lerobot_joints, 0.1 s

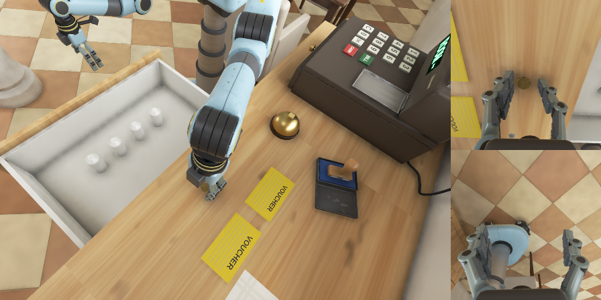R joints 30 0 86 0 -115 0, 508 -241 8, -6 0 -100, 0 -100 0, 104. L joints 76 24 30 8 -100 -21, 651 501 185, 5 0 -100, 1 -100 0, 41. Torso joints 372. Camera 797 598 702, -44 -20 -88, -62 77 13
{"right_j1.pos": 29.7, "right_j2.pos": -0.1, "right_j3.pos": 86.3, "right_j4.pos": -0.1, "right_j5.pos": -114.9, "right_j6.pos": 0.0, "right_grip.pos": 100, "left_j1.pos": 75.9, "left_j2.pos": 24.1, "left_j3.pos": 29.5, "left_j4.pos": 8.4, "left_j5.pos": -99.8, "left_j6.pos": -20.7, "left_grip.pos": 39, "t1.pos": 371.7}

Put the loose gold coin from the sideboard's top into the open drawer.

{"right_j1.pos": 29.8, "right_j2.pos": -0.1, "right_j3.pos": 86.0, "right_j4.pos": -0.2, "right_j5.pos": -114.8, "right_j6.pos": 0.0, "right_grip.pos": 100, "left_j1.pos": 79.8, "left_j2.pos": 23.4, "left_j3.pos": 20.1, "left_j4.pos": 6.2, "left_j5.pos": -95.7, "left_j6.pos": -21.5, "left_grip.pos": 39, "t1.pos": 371.7}
